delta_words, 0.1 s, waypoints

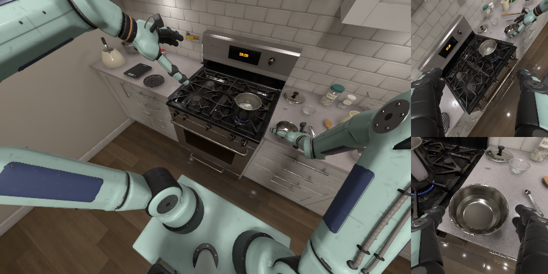R 488 647 489, 19 63 76, 97 0 -24, 151, tips 0 -87 177, 15 87 178, -15 87 178. L -92 253 533, 62 64 46, 23 42 -88, 152, tips 0 92 177, 15 -91 178, -15 -91 178. Camera 706, 0 82 58, 100 0 0

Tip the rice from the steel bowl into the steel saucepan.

R left 4 up 17 near 20 tipaway 0 open 1t500496500i500504500m500502500 L near 1
